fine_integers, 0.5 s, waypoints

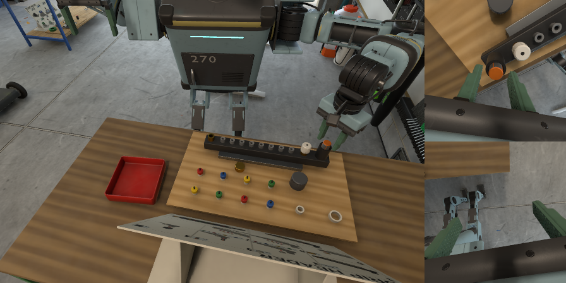R 253 -350 324, 0 0 -100, 0 -100 0, 110. L 462 329 125, 0 -1 -100, -79 -61 0, 40. Base. Camera 942 42 629, -67 -5 -74, -7 100 -1
25285,-35030,32423,-31412,8,-7,11000,46213,32944,12529,28169,-13826,71,3963,0,0,0

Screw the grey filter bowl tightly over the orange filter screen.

25282,-35031,32415,-31408,8,-4,11000,49843,29506,10744,31189,-3520,59,6363,-6,8,0
